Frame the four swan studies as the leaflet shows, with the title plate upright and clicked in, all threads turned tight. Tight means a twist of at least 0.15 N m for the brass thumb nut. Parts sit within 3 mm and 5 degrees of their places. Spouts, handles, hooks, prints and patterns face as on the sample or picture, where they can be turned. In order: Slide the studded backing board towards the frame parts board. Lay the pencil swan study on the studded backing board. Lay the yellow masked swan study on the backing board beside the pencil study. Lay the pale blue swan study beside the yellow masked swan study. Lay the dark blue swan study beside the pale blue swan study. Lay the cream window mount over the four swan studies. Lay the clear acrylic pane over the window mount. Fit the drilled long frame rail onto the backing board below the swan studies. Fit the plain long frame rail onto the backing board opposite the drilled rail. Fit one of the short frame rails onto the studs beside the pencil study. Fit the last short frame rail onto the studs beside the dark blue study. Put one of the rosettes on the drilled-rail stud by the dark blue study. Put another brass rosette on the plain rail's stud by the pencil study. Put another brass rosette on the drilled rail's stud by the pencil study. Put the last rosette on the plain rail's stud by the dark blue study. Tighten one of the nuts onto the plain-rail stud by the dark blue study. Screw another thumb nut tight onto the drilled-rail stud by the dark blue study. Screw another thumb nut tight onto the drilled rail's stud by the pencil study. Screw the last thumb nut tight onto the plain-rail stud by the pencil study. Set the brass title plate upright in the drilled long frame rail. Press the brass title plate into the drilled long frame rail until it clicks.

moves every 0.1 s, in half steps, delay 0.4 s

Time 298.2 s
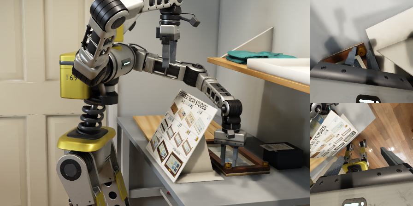C511 R512544623500600500477500403110e467502568 L571641653500600500405500530031e543565716

L500500500500394500500
L500500500500396500500
L500500500500396500500
L500500500500394500500e501496498
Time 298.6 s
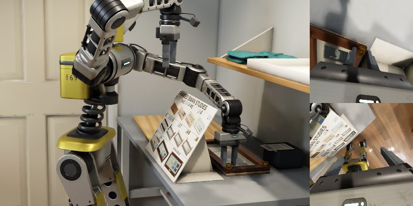C511 R512544623500600500477500403110e467502568 L571641653500600500411500454031e543566716

L500500500500394500500
L500498500500396500500
L499500502500402500500
L500500500500438500500
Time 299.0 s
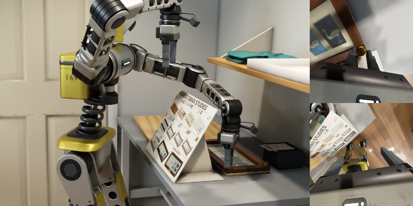C511 R512544623500600500477500403110e467502568 L571641653500600500470500405031e543567717

L500500500500478500500
hold
hold
L500500500500544500481
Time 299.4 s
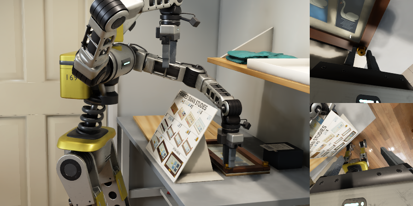C511 R512544623500600500477500403110e467502567 L571641653500600500541500409031e543567717

L500500500500588500500
L500500500500604500500
L500500500500604500500
L500500500500604500500
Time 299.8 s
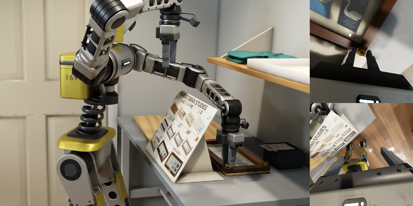C511 R512544623500600500477500403110e467502567 L571641653500600500541500409031e543567717

L500500500500606500500
L500500500500606500500
L500500500500606500500
L500500500500606500500
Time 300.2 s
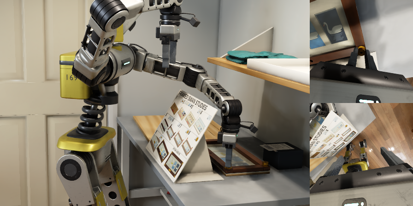C511 R512544623500600500477500403110e467502567 L571641653500600500467500406021e543566717

L500500500500604500500
L500500500498604499500
L500500500498606499500
L500500500500606500500
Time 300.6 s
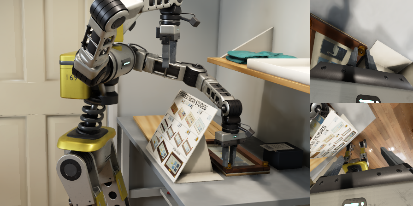C511 R512544623500600500477500403110e467502567 L571641653500600500409500458021e543566716

L500500500501606498500
L500500500500606500500
L500500500500598500500
L500500500500560500500
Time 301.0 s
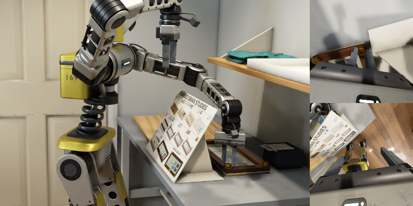C511 R512544623500600500477500403110e467502567 L571641653500600500406500534021e544565717

L500500500500514500510
L500500500500460500500
L500500500500418500500
L500500500500398500500
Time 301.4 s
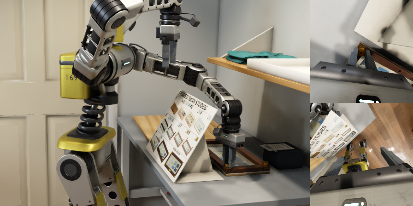C511 R512544623500600500477500403110e467502567 L571641653500600500452500588021e544565716

L500500500500396500500
L500500500500396500500
L500500500500394500500
L500500500500394500500
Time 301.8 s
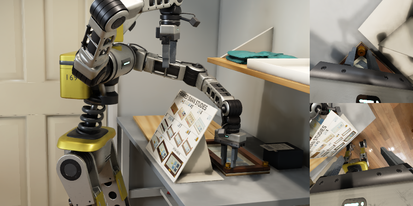C511 R512544623500600500477500403110e467502567 L571641653500600500423500564031e544565716

L500500500500394500500
L500500500500396500500
L500500500500396500500
L500500500500394500500
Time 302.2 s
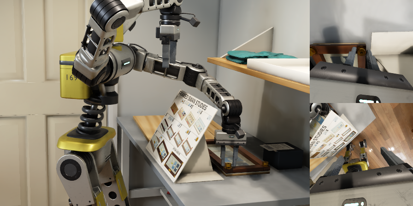C511 R512544623500600500477500403110e467502567 L571641653500600500400500491031e543566716

L500500500500394500500
L500500500500396500500e501496498
L500500500500396500500
L498500499500394500500
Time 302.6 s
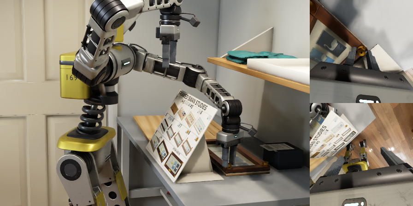C511 R512544623500600500477500403110e467502567 L571641653500600500436500424031e543566716

L500500500500402500500
L500500500500438500500
hold
hold
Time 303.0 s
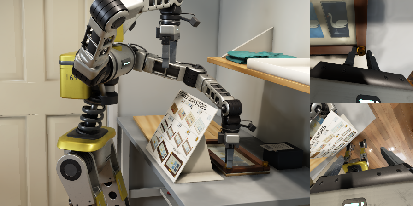C511 R512544623500600500477500403110e467502567 L571641653500600500509500400031e543566717

hold
L500500500500544500480
L500500500500588500500
L500500500500604500500
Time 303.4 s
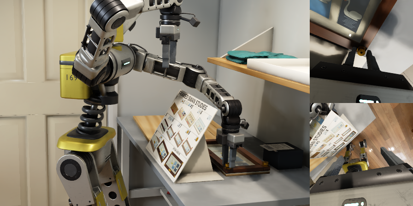C511 R512544623500600500477500403110e467502568 L571641653500600500544500410031e543567717

L500500500500604500500
L500500500500604500500
L501500498500606500500
L501500498500606500500
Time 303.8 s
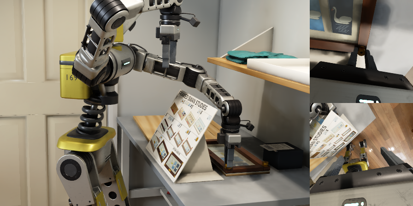C511 R512544623500600500477500403110e467502568 L571641653500600500505500400022e543566717

L501500498500606500500
L501500498500604500500
L501500498498604499500
L501500498498606499500
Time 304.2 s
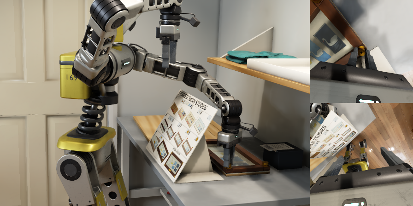C511 R512544623500600500477500403110e467502568 L571641653500600500433500426022e543566716

L501500498500606500500
L501500498500606500500
L498500499500606500500
L498500499500604500500
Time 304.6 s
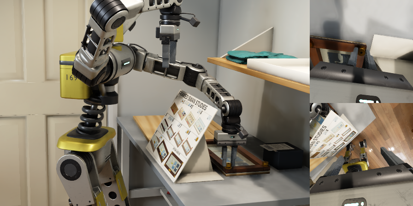C511 R512544623500600500477500403110e467502568 L571641653500600500400500495022e543565716

L498500499500598500500
L498500499500562500500
L498500499500516500510
L498500499500458500509
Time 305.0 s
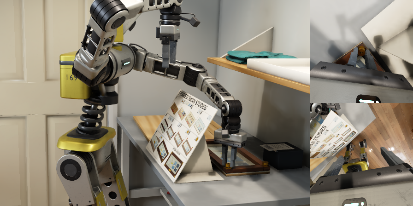C511 R512544623500600500477500403110e467502568 L571641653500600500426500567022e544565716

L500500500500414500500
L502500501500394500500
L502500501500390500500
L502500501500390500500
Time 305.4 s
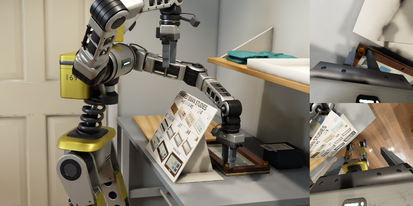C511 R512544623500600500477500403110e467502567 L571641653500600500451500587031e544565716

L500500500500392500500
L500500500500392500500
L500500500500390500500
L500500500500390500500
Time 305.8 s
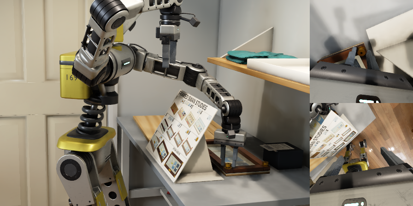C511 R512544623500600500477500403110e467502567 L571641653500600500404500527031e543565716

L500500500500392500500
L500500500500392500500
L500500500500390500500
L500500500500390500500e500494503
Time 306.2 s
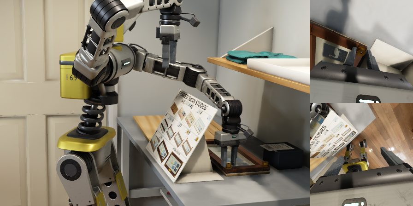C511 R512544623500600500477500403110e467502568 L571641653500600500414500449031e543566716

L500500500500392500500
L500500500500392500500
L500500500500390500500
L500500500500390500500
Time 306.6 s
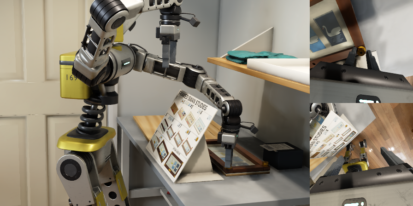C511 R512544623500600500477500403110e467502568 L571641653500600500479500402031e543567716

L500500500500398500500
L500500500500436500500
hold
hold
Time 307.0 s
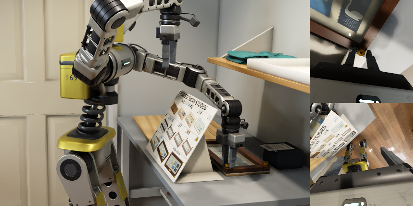C511 R512544623500600500477500403110e467502568 L571641653500600500556500417031e543567717

hold
L500500500500546500481
L500500500500590500500
L500500500500606500500
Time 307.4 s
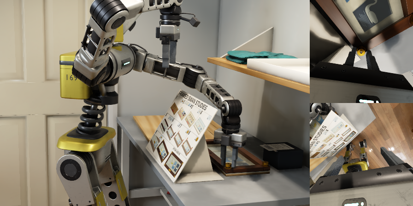C511 R512544623500600500477500403110e467502568 L571641653500600500583500445031e543567717

L500500500500608500500
L500500500500610500500
L500500500500610500500
L500500500500610500500
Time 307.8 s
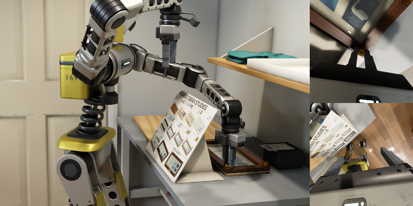C511 R512544623500600500477500403110e467502568 L571641653500600500553500415020e543567717

L500500500500610500500
L500500500500608500500
L500500500500608500500
L500500500498610499500
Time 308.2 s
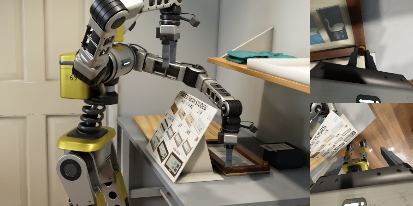C511 R512544623500600500477500403110e467502568 L571641653500600500475500403020e543566716

L500500500498610499500
L500500500500608500500
L500500500501608498500
L500500500501610498500
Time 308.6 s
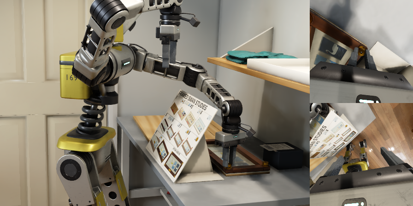C511 R512544623500600500477500403110e467502568 L571641653500600500412500452020e543566716

L500500500500610500500
L500500500500610500500
L500500500500602500500
L500500500500564500500
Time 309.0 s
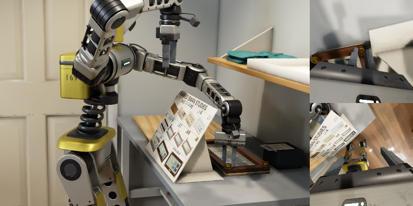C511 R512544623500600500477500403110e467502568 L571641653500600500405500531020e544565716

L500500500500516500510
L500500500500460500500
L500500500500418500500
L500500500500398500500
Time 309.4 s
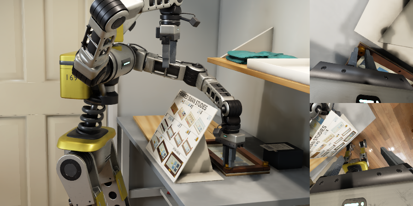C511 R512544623500600500477500403110e467502568 L571641653500600500452500588020e544565716

L500500500500394500500
L500500500500394500500
L500500500500394500500
L500502500500396500500
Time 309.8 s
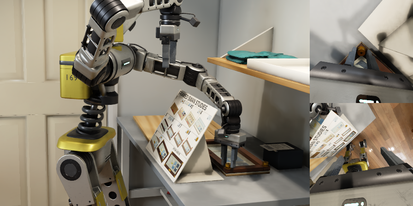C511 R512544623500600500477500403110e467502568 L571641653500600500424500565030e544565716

L500502500500396500500
L500500500500394500500
L500498500500394500500
L500500500500396500500
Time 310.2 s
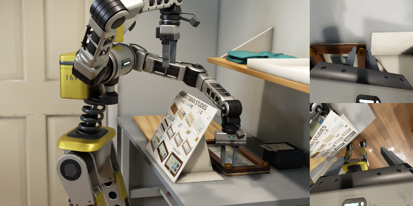C511 R512544623500600500477500403110e467502568 L571641653500600500400500491030e543566716

L500500500500396500500
L500500500500394500500e501496498
L500500500500394500500
L500500500500396500500
